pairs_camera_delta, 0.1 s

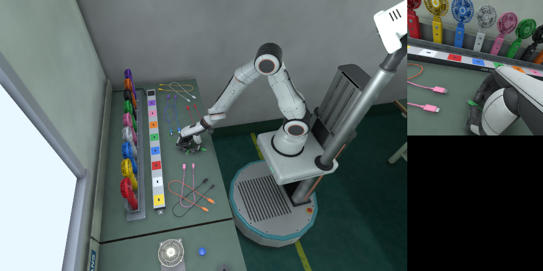R -89 94 1404, -10 85 51, -99 -15 7, 0, tips 25 51 154, 26 82 156, 9 62 104, -14 57 93, -30 56 84. Base. Camera 1137, -1 -64 -77

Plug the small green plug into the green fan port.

position x=+0 y=-3 z=-3 grip=+1 thumb thumb_x=-1 thumb_y=+0 thumb_z=+0 index index_x=+0 index_y=-1 index_z=-1 middle middle_x=+0 middle_y=-1 middle_z=-5 ring ring_x=+0 ring_y=+0 ring_z=-4 little little_x=+1 little_y=+0 little_z=-3 | base forward=+0 left=+0 turn_left=+0.0
